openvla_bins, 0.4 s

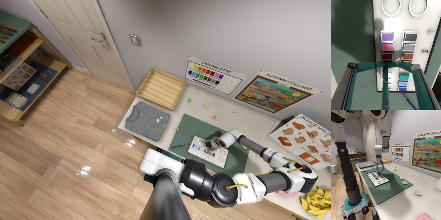R 351 283 1177, -12 30 95, -81 53 -27, 2, tips 0 -9 197, 5 5 197, -5 2 198. Base. Camera 2039, 0 -36 -93

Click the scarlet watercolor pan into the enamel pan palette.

127 125 123 128 128 128 1 128 128 128 128 128 128 128 128 128 128 128 128
